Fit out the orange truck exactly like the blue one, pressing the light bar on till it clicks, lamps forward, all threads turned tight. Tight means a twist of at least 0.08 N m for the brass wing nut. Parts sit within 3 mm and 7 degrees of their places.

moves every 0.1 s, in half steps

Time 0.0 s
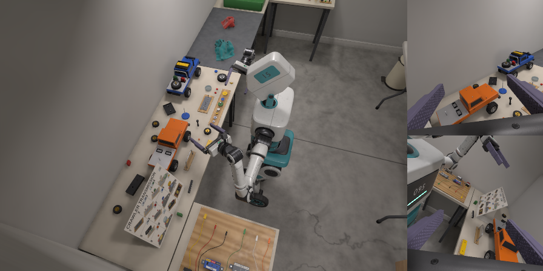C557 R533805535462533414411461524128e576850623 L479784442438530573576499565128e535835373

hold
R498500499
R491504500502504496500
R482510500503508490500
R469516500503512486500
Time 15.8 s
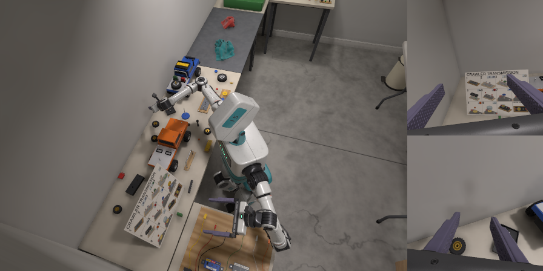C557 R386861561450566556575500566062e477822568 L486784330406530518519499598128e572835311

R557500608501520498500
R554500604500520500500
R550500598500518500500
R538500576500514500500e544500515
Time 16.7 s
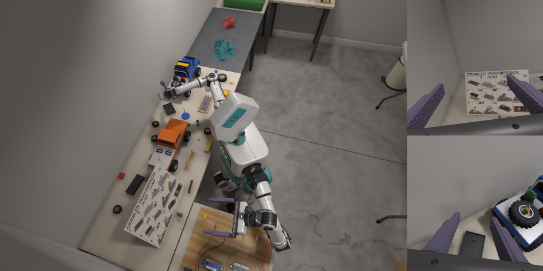C557 R400861587460566564585500553062e495820575 L486784330406530518518499598128e572835311

R500500500 B497500504
B489500516
B478499532
R501498498 L507498499 B468499547
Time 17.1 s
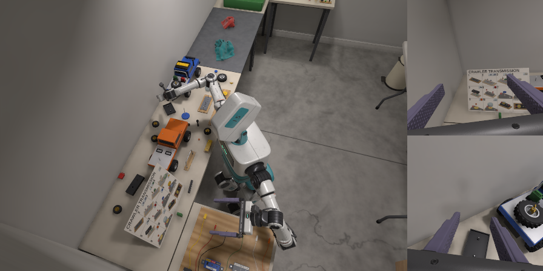C557 R398861584458566562583500556062e494820574 L492784329406530515515499599128e584835315

R501498498 B461498558
R499498497 L504500500 B456497564
B455497566
B457498564
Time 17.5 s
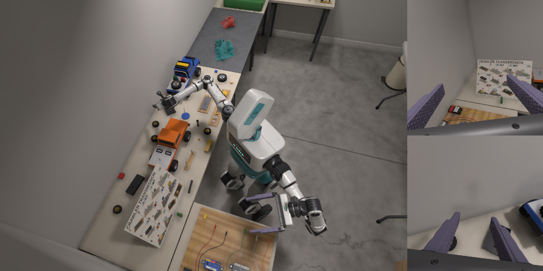C557 R391861559446566553570500571062e486820569 L537784330405529495495499600128e625836332

B463498557
B470498545
L496500500 B480499530
R499502502 B492500514
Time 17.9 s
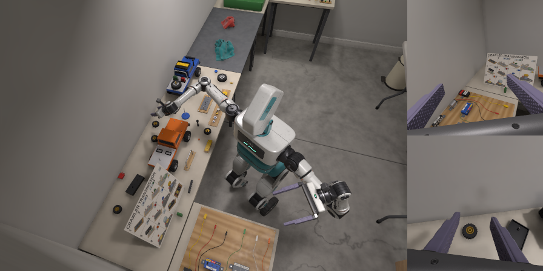C557 R389860542439566544559500581062e482820565 L567784336406529481480499598128e653836351

R501502503 L493502497 B505500509
B518500518
R497502496 L496502498 B530501534
R496500494 B541502548
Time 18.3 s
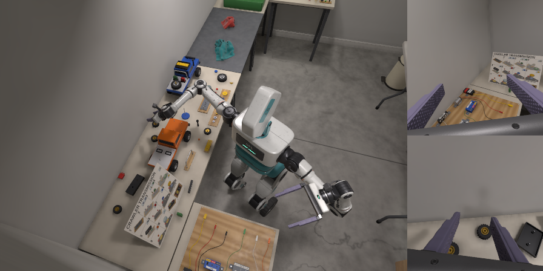C557 R380861526436566540554501584062e472820555 L569784331408529476474499597128e655835351

L500502496 B550503559
R498500495 B556503566
L501500498 B558504568
B557504567
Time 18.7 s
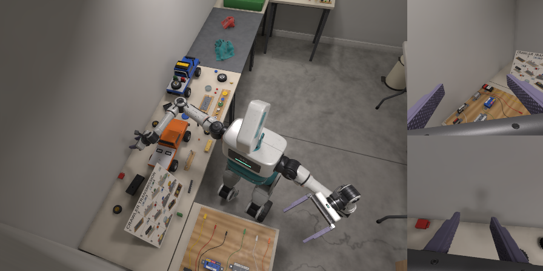C557 R355861468430566527536500593062e440820515 L579784314414530458456499590128e659836351

B553503562
B545502553
R500500504 B534502541
B522501527
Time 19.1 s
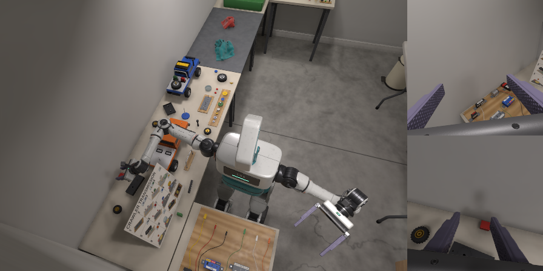C557 R344861420427566517522500598062e419820477 L589784302421530446443499582128e663836351

R502498505 L501498503 B509500512
R501500507
L498498504
hold
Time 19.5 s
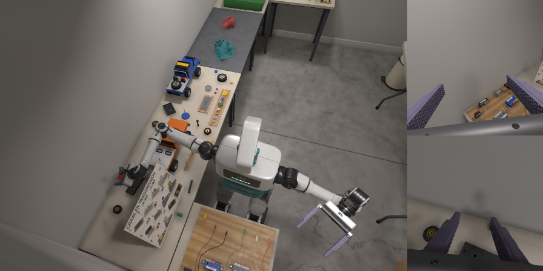C557 R343861411426566514519500598062e418820473 L592784301423529443440499580128e664835352

hold
hold
hold
R494512513500502500500
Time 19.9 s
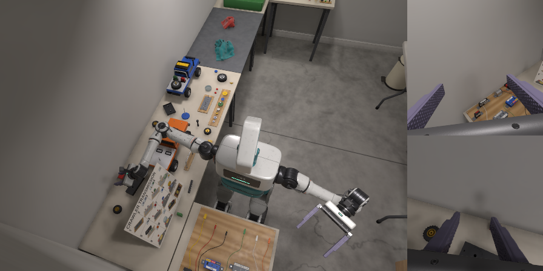C557 R343861411426566514518500598062e418820473 L591784301423530443440499580128e664835352

R490526526500504500500
R481544544500508500500
R475558561500512500500
R470568570500514500500
